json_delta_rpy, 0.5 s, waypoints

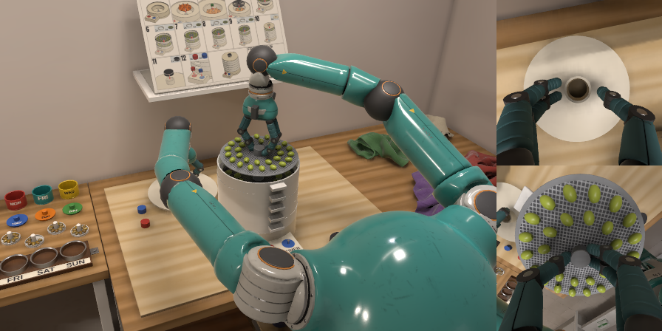R 528 47 269, 1 0 -100, -71 -70 -1, 22, tips 0 -19 145, 12 19 147, -12 20 146. L 764 197 73, 39 -11 -91, -26 -97 1, 53, tips 0 36 145, 12 -34 146, -12 -34 147. Base. Camera -452 499 874, 78 -34 -52, -39 -92 1

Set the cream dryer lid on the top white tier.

{"right": {"position": {"x": 0.4, "y": 0.7, "z": -12.6}, "rotation": {"roll": -0.7, "pitch": 0.9, "yaw": 0.5}, "grip": 0.05, "thumb": {"thumb_x": 0.0, "thumb_y": 8.8, "thumb_z": -2.8}, "index": {"index_x": 0.0, "index_y": -6.5, "index_z": -2.5}, "middle": {"middle_x": 0.0, "middle_y": -7.0, "middle_z": -2.0}}, "left": {"position": {"x": 0.1, "y": -0.1, "z": -11.1}, "thumb": {"thumb_x": 0.0, "thumb_y": 0.1, "thumb_z": 0.0}, "index": {"index_x": 0.0, "index_y": -0.5, "index_z": -0.1}, "middle": {"middle_x": 0.0, "middle_y": -0.7, "middle_z": 0.1}}, "base": {"forward": 0.1, "left": -0.1, "turn_left": 0.0}}
